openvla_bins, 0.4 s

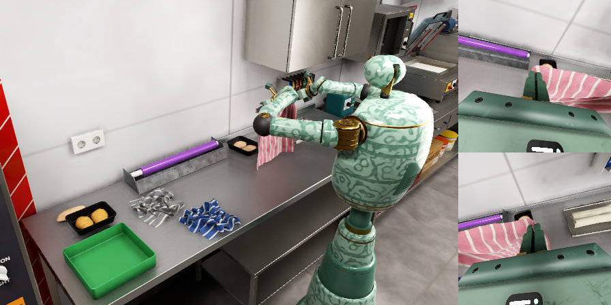R 345 -292 2066, -57 20 80, 74 -31 60, 3. L 156 -218 1917, -55 20 81, 75 -31 59, 2. Base. Camera 1105, 3 -88 -48

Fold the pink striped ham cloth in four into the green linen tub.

127 128 130 127 129 127 3 126 129 129 128 128 128 0 128 128 128
